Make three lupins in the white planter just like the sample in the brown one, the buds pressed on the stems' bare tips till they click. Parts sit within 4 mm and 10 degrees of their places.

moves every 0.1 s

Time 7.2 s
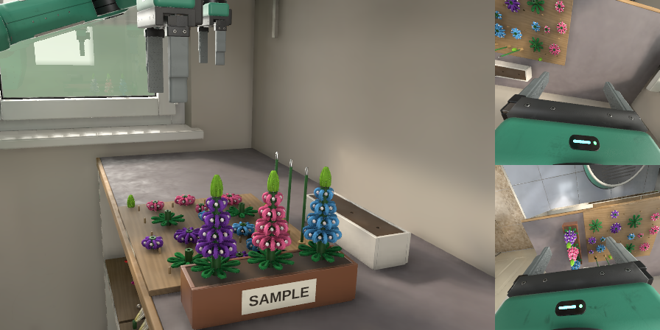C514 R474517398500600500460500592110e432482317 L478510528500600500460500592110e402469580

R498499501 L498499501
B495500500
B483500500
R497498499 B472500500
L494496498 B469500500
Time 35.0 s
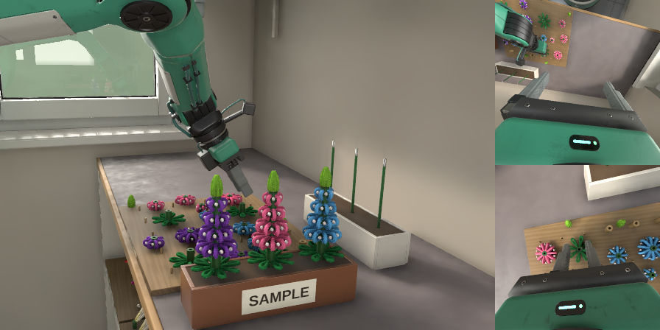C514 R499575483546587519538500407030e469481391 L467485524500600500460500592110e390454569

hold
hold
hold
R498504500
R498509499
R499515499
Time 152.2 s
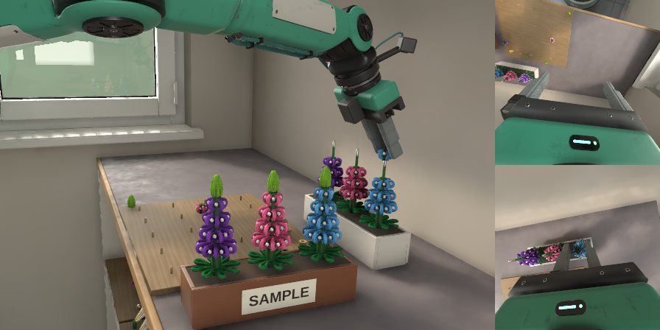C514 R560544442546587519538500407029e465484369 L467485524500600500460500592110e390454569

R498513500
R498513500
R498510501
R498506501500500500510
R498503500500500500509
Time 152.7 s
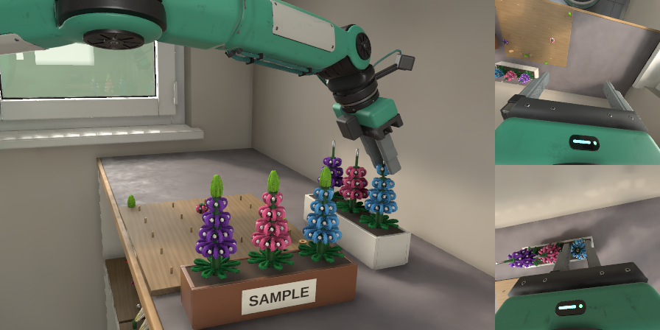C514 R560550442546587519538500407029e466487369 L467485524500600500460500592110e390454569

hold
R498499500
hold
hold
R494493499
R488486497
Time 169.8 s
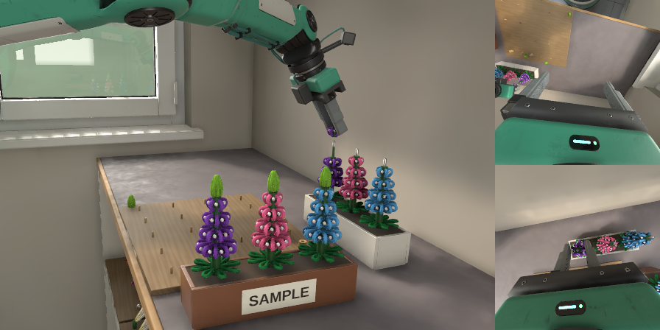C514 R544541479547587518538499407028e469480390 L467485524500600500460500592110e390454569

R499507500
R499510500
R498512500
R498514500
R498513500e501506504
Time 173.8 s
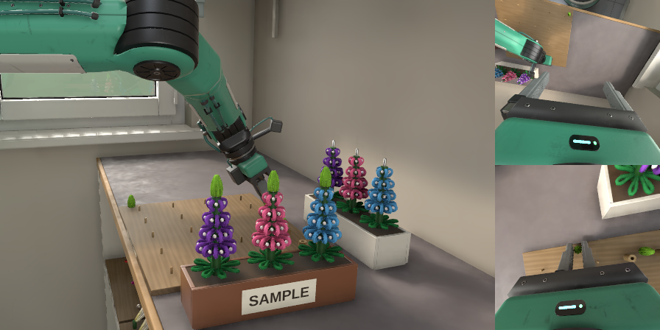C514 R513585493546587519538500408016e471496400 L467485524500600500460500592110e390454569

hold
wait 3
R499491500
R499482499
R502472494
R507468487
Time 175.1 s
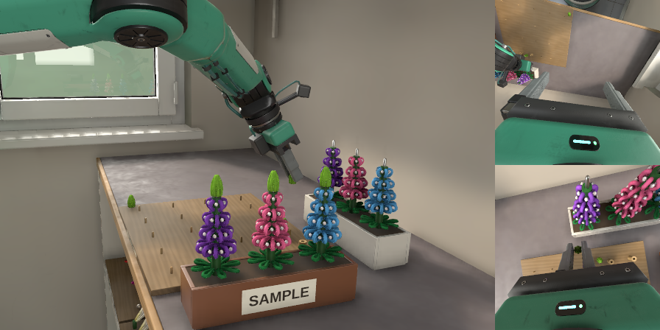C514 R524565478546587519538500408016e469486382 L467485524500600500460500592110e390454569

R528472460e494492476
R527473460e494492479
R528471460
R527473460
R527472461500501500500
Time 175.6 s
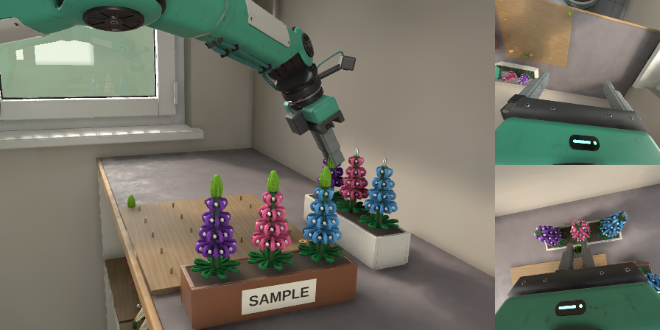C514 R542550456546587519538500408016e465482369 L467485524500600500460500592110e390454569

R526473462
R524475465
R518480473
R512486482
R505493492
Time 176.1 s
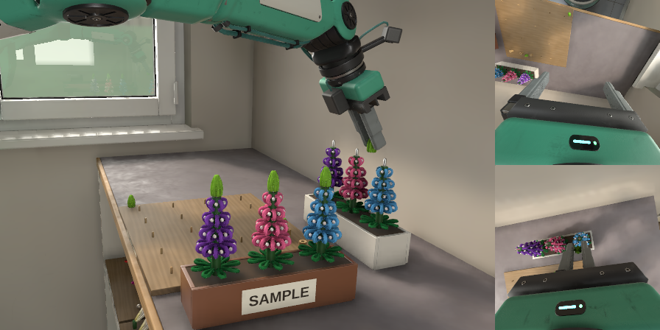C514 R554539440546587519538500407016e463481363 L467485524500600500460500592110e390454569

hold
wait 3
R499498501
hold
R498498501
R498498501
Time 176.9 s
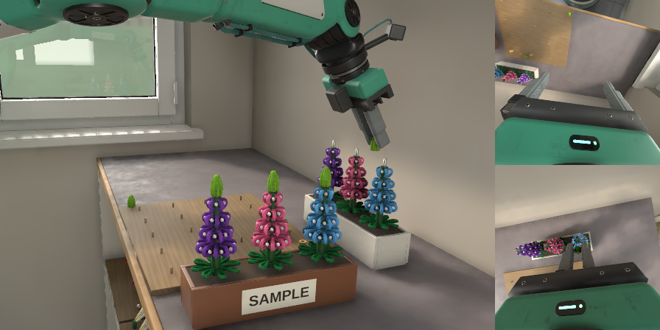C514 R554538440546587519538500407016e463481363 L467485524500600500460500592110e390454569

hold
hold
R505499504
R512500506
R513501507
R509502504
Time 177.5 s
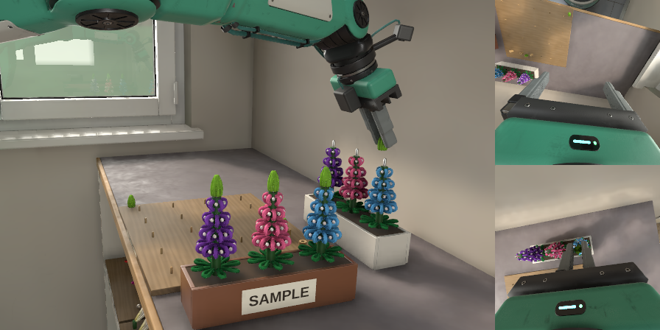C514 R558539442546587519538500407016e465482367 L467485524500600500460500592110e390454569

R503503502
R499504500e503500507
R498506500
R498506501
R498508501
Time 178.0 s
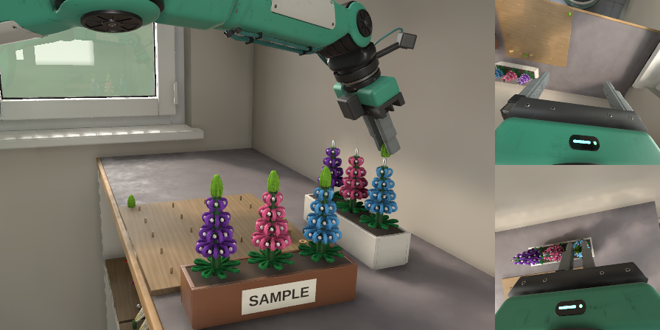C514 R560541442547586519538500407016e465483369 L467485524500600500460500592110e390454569

R497508500
R497506500
R498504500
hold
hold
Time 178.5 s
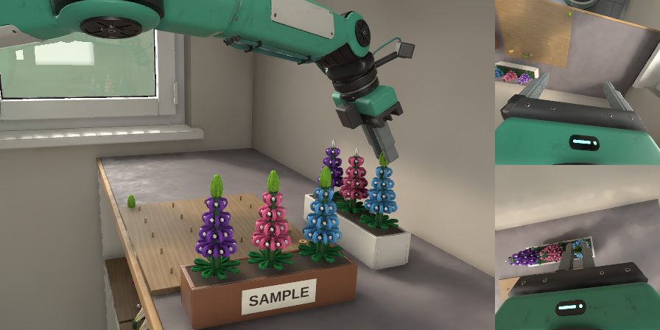C514 R559545442547586519538500407016e465484368 L467485524500600500460500592110e390454569

hold
R499504501
R499507501
R498510500
R498512499499500501500
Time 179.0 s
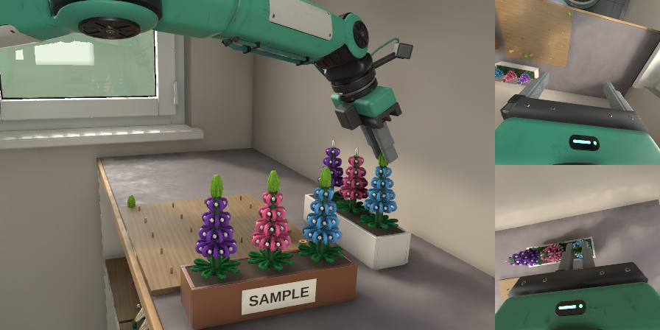C514 R559545443548586519538500407016e465484368 L467485524500600500460500592110e390454569

R499512499
hold
R499507499
R499503499
R499498500
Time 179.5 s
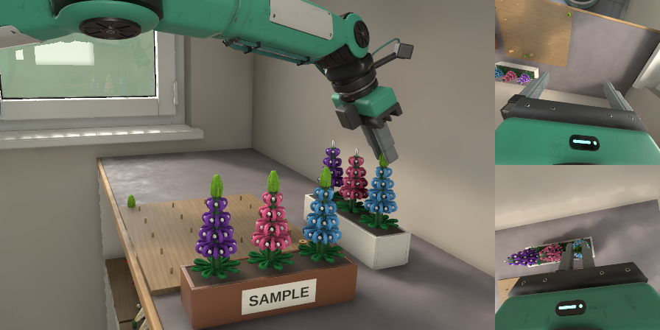C514 R559545442547586519538500407016e465484369 L467485524500600500460500592110e390455569

R498494500
R498494500
hold
R498500501
R498503501
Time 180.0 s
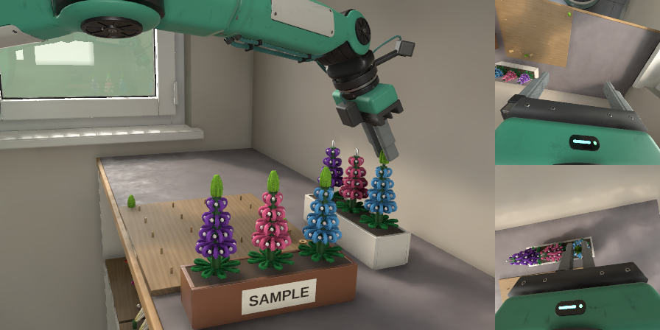C514 R559545442546587519538500407016e465484369 L467485524500600500460500592110e390454569

R498504501
hold
R498501500
hold
hold
R498499500500500501512
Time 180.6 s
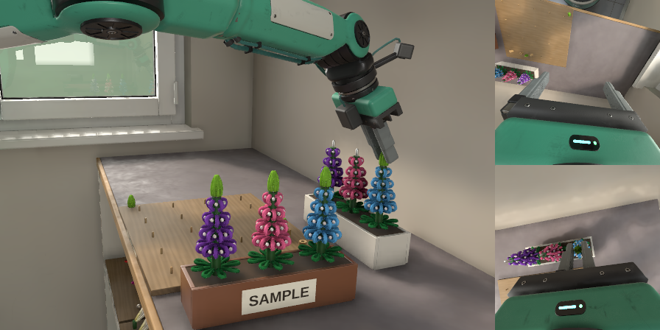C514 R559545442547587519538500407020e465484368 L467485524500600500460500592110e390454569

R497496500
R492487498
R486480497
R480481498500504499500
R477489502500509499500
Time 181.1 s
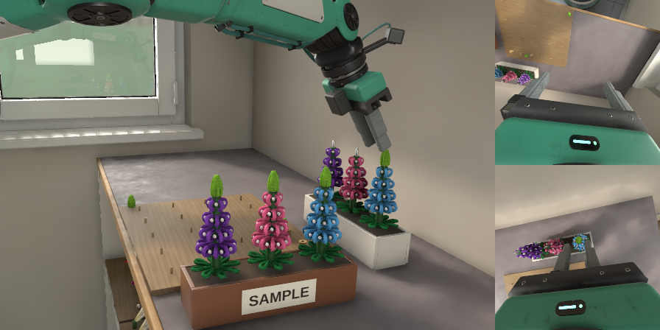C514 R553539441547586517534500406028e463481364 L467485524500600500460500592110e390454569

R478502506500515500503
R480513511500518500500
R481518513500519500500e506497518
R482519513500519500500e506498520
R481518512500518500500e507499522
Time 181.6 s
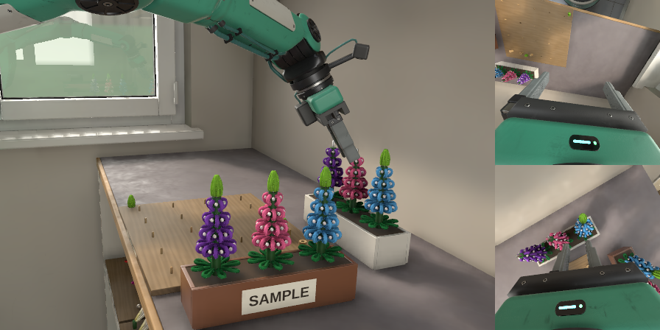C514 R545546445550586503506500400031e464478368 L467485524500600500460500592110e390455569

R480520512500519500500
R481519512500519500500
R481520512500519500500
R481520512500519500500
R480520513500519500500
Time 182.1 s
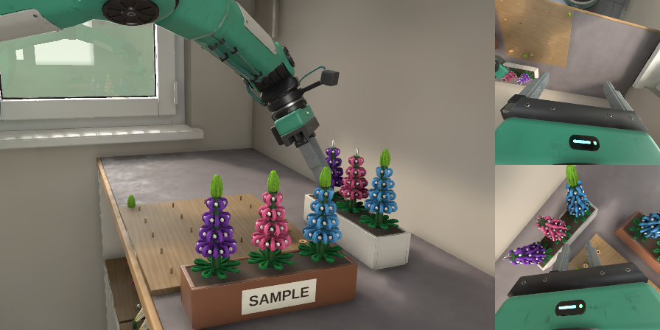C514 R535557451548587486472500404031e467480379 L467485524500600500460500592110e390454569

R481518513500519500500
R480519512500519500500
R481519511500519500500
R481520511500518500500
R481519512500518500500
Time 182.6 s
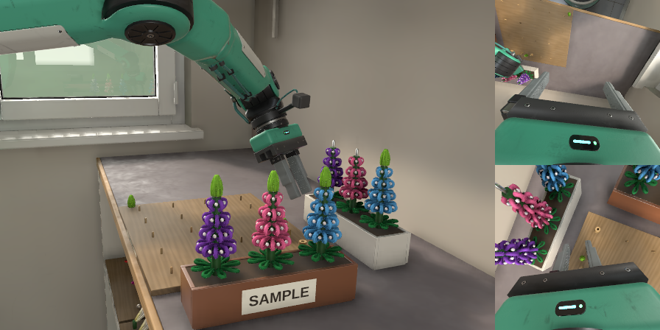C514 R524569458540587470439500421031e470485392 L467485524500600500460500592110e390454569

R481518511500517500500e503512528
R486513509500513500500
R490508505500509500500
R495503502
hold
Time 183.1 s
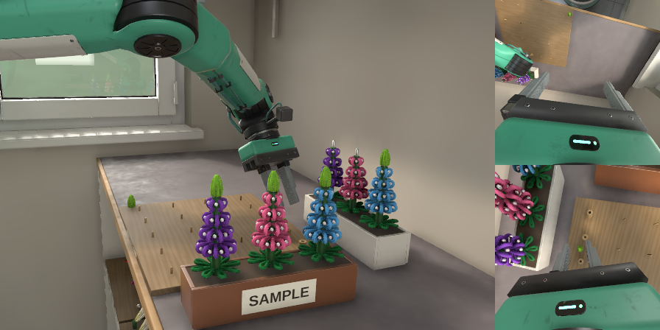C514 R519574461534587463426500433031e470489400 L467485524500600500460500592110e390454569

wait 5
R500499499
hold
hold
hold
R498504500
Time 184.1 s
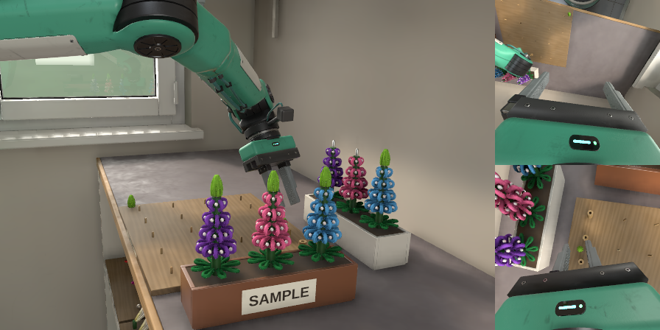C514 R520574461534587463426500433031e470489400 L467485524500600500460500592110e390454569

R498511500
R499519499
R499522499
R499518500
R499512500500500500500
